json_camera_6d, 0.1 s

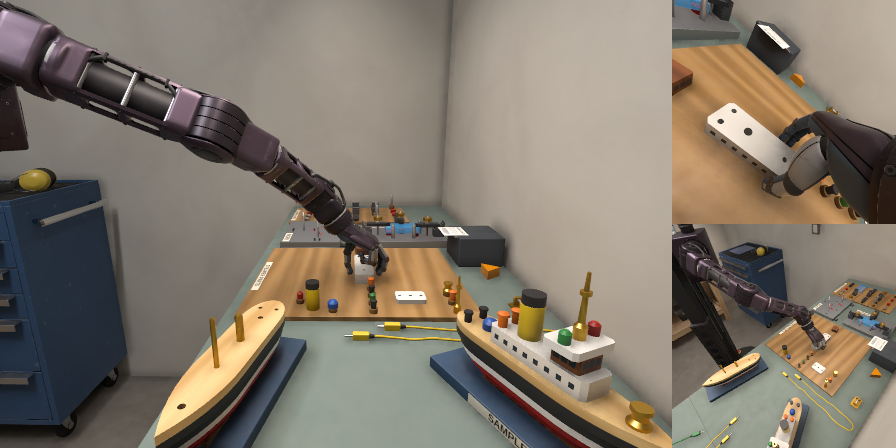R 63 102 882, 3 95 31, 100 -2 -4, 50, tips 13 8 104, 20 71 105, 5 72 105, -8 34 55, -18 33 50. Base. Camera 357, -1 -97 -26
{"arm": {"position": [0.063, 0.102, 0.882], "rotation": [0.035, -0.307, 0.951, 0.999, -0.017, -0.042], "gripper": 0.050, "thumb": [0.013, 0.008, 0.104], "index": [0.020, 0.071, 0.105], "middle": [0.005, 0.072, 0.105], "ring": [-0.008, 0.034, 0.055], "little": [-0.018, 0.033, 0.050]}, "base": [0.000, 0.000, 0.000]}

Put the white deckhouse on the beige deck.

{"arm": {"position": [0.063, 0.104, 0.883], "rotation": [0.035, -0.307, 0.951, 0.999, -0.019, -0.042], "gripper": 0.035, "thumb": [0.014, 0.022, 0.103], "index": [0.020, 0.064, 0.105], "middle": [0.005, 0.064, 0.104], "ring": [-0.008, 0.034, 0.053], "little": [-0.017, 0.034, 0.048]}, "base": [0.000, 0.000, 0.000]}
